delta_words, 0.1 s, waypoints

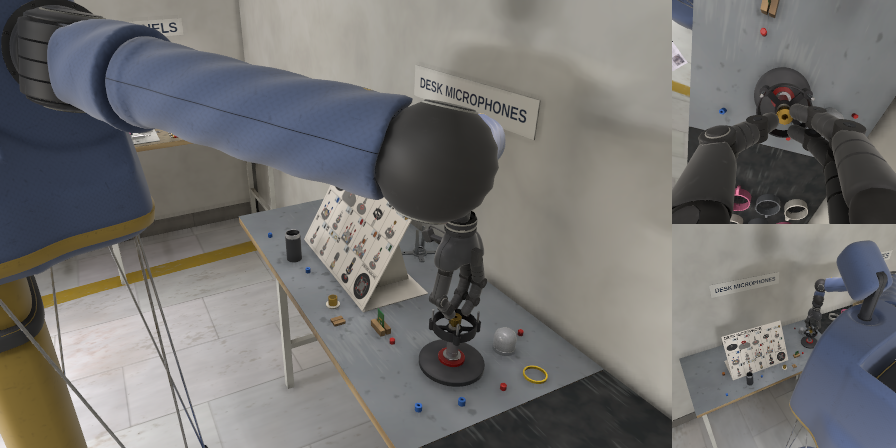R 228 644 888, 3 100 2, 77 -3 63, 12, tips 0 -18 176, 15 16 178, -15 16 178. Base. Camera 797, -1 45 89, 100 3 0

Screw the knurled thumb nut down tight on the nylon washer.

R right 1 near 1 ccw 45 open 1t500500500i500500500m500501500 B500501500
